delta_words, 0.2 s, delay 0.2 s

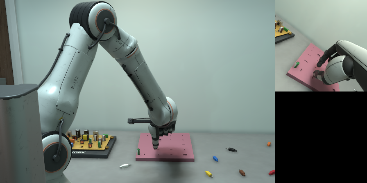R 68 520 1291, 2 94 33, 6 -33 94, 0, tips 29 53 177, 30 89 178, 8 57 91, -14 53 83, -30 54 77. Base. Camera 593, -1 23 97, 100 3 0

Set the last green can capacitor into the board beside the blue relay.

R left 4 up 9 away 3 tipnear 2 ccw 6 tipleft 3t500500500i500500500m500500500r500500500l501500500 B500500500
